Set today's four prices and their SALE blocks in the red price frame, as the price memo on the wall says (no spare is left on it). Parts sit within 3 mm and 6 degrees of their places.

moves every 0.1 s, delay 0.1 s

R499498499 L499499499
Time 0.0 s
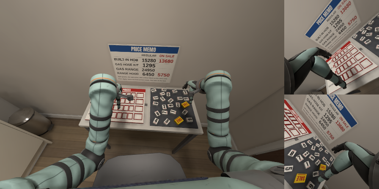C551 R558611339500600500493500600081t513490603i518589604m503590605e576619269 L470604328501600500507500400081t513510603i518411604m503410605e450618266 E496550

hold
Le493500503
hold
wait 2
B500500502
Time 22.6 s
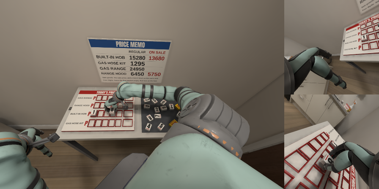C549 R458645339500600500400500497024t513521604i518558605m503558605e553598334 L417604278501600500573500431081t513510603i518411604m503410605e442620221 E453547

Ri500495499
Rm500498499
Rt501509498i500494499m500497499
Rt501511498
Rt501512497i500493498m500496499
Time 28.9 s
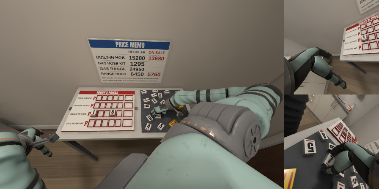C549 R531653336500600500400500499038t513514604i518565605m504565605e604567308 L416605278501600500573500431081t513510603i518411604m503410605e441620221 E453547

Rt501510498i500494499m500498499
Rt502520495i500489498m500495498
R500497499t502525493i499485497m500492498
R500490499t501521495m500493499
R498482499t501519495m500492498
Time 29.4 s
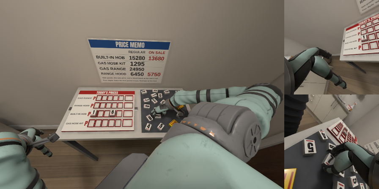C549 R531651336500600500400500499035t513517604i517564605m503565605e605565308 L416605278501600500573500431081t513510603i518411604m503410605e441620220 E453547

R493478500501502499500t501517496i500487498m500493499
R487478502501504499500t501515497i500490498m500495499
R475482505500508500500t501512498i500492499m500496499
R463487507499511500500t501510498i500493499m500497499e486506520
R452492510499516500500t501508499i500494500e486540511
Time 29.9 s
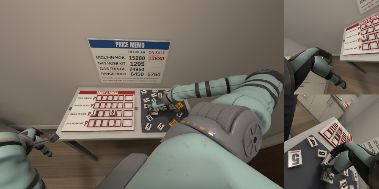C549 R520642338501600500400501509035t513516604i517564605m503564605e600559317 L416605279501600500573500431081t513510603i518411604m503410605e441620221 E453547

R444495512500522501500m500497500
R441496513501526501500i500494499
R440497513501528500500t500509499
R439498513500530500500
R438498513500533501500t500508499i500495499m500498499e431563502
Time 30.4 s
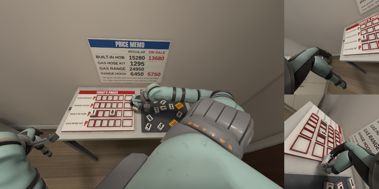C549 R488641346501600499416501555036t513516604i518564605m503564605e580595321 L416604278501600500573500431081t513510603i518411604m503410605e442620221 E453547

R439498513501535500500e421556497
R440499512501537500500
R442499511501539500500t501509499
R446500510500538500500t501510498i500494499
R457504507500532500500m500497499
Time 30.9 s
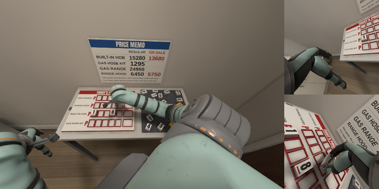C549 R457641354500600499472501596036t512516604i518564605m503565605e534616316 L416605278501600500573500431081t513510603i518411604m503410605e442620221 E453547

R470507503501523500500
R483508501501514500500t501510498i500493499
R492508500500507500500t501511498i499492499m500496500
R498506499500503500500t501512498
R500503499
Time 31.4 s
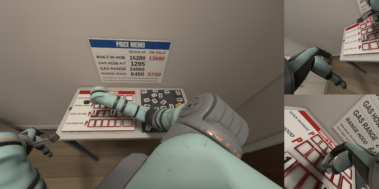C549 R447645356500600500497500600036t513516604i517564605m503565605e519617312 L417605278501600500573500431081t513510603i518411604m503410605e442620221 E453547

R501501499i500492499
hold
Rt501510498i500493499
Rt501509499
R500499499i500494499m501497499
R500503499t500508499
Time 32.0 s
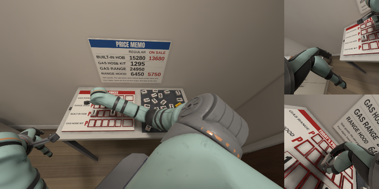C549 R447646356500600500497500600036t513516604i518564605m503564605e519617312 L417605278501600500573500431081t513510603i518411604m503410605e442620221 E453547

R501508499
R501510499e503499504
R500509499
R500506499
R501504499t500506499i500496500m500498500
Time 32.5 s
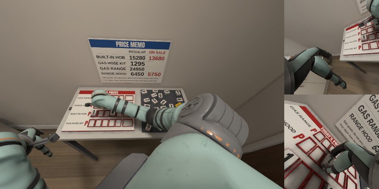C549 R447651356500600500497500600036t512516604i518564605m504564605e520616313 L417604278501600500573500431081t513510603i518411604m503410605e442620221 E453547

Rt500502500i500499500m500499500
Rt500499500i500501500m500501500
Rt500499500i500501500m500502500
Rt500498500i500502500m500502500
Rt500498500i500502500m500503500
Rt500495500i500504500m500506500
hold
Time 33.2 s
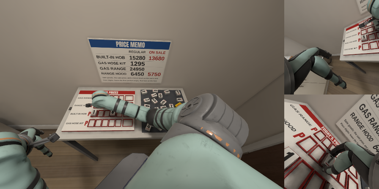C549 R447652356500600500497500600042t512512605i518567605m504567605e520616313 L417604278501600500573500431081t513510603i518411604m503410605e442620221 E453547

hold
Rm499500500
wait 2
R500496499
R500490499
R501484500
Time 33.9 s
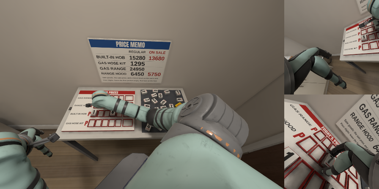C549 R447651356500600500497500600048t512509605i518569605m503570605e520616312 L417604278501600500573500431081t513510603i518411604m503410605e442620221 E453547

R506481501
R513480502
R525484505
R536489508500501500500e527503503
R546493512e537502504
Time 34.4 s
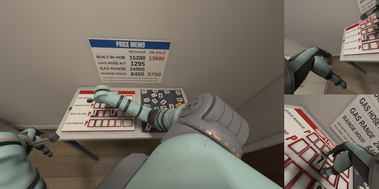C549 R456642358500600500497500600048t512509605i518569605m503570605e527618312 L417605278501600500573500431081t513510603i518411604m503410605e443620221 E453547

R553496514e544501503
R557498515500501499500e548499502
R557498514e549495500
R557498514e550491499
R556499514500501500500e550488498
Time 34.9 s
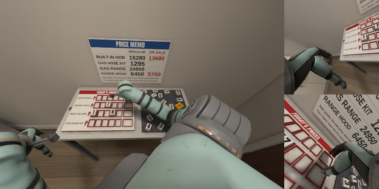C549 R485641366500600500498500600048t512509605i518569605m503570605e554616313 L416604278501600500573500431081t513510603i518411604m503410605e442620221 E453547

R557499514e549485496
R557498514e547481494
R556498514500501499500e544479492
R555499514e541478491
R555500514500501500500
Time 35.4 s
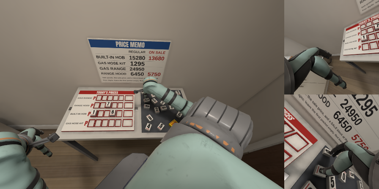C549 R516641374500600500499500600048t512509605i518569605m503570605e580606309 L416604278501600500573500431081t513510603i518411604m503410605e442620221 E453547

R551501513
R540504510
R529508506
R518510503
R508509501
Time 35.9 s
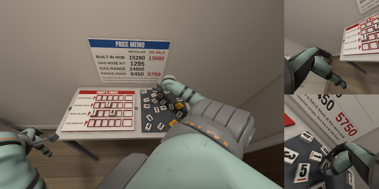C549 R538644380500600499500501600048t512509605i518569605m503570605e591599303 L416604278501600500573500431081t513510603i518411604m503410605e442620221 E453547

R503506500
R500503499
hold
hold
hold
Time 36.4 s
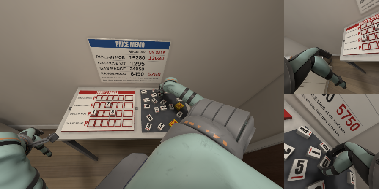C549 R539647381500600500500500600048t512509605i518569605m503570605e590599303 L416604278501600500573500431081t513510603i518411604m503410605e442620221 E453547

R500502498500501500500
R499507497
R499509497
R500508498t500502500i500498500m500498500
R500506499t500505500i500497500m500499500
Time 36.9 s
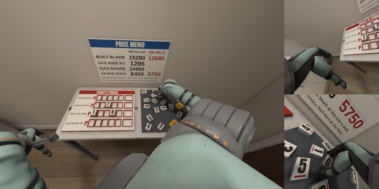C549 R539651380500600499501501600048t512509605i518569605m503570605e589601302 L416604278501600500573500431081t513510603i518411604m503410605e442620221 E453547

R500504499t500502500i500498500m500498500
Rt500505500i500495500m500495500
Rt500504500
Rm500495500
Rt500507499i500496499m500499500
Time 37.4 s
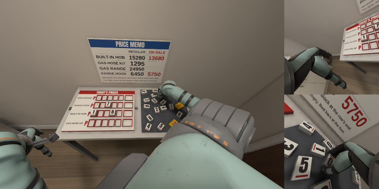C549 R539653380500600499501501600038t513514605i518564605m503565605e589602302 L416604278501600500573500431081t513510603i518411604m503410605e442620221 E453547

Rt501518496i499489498m501496499
R500497499t502526493i499484496m501493498
R500490499t502521494i499486497
R499482498t502519495m500492498
R497477497501496500500t501516497i500488498m500493499
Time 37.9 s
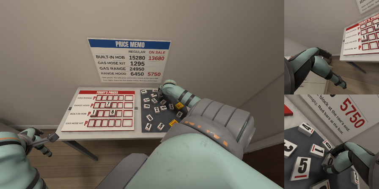C549 R539649380500600499501501600035t513517604i518563605m504564605e590601302 L416604278501600500573500431081t513510603i518411604m503410605e442620221 E453547

R492476496501490500500t501513498i500489499m500494499
R486481494500481499500t501511498i500491499m500496499
R479487492500473500500t501509499i500494499m500497499
R472492490500464500500t501507499i500496499m500498500
R468495488500458500500t501505500m500499500
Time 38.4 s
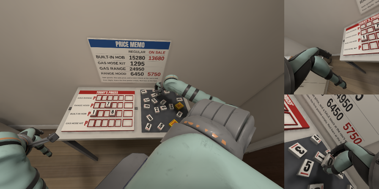C549 R530641377501600500460500592036t513515604i518563605m503564605e594591307 L416604278501600500573500431081t513510603i518411604m503410605e442620221 E453547

R466497487499456501500i500497500
R465497487499456501500t501507499i500496499m500498499e493476529
R465497488500456501500t501508499e486485528
R465498488500455501500e479496527
R466498488500455501500t500508499i499495500m500497500e472507525
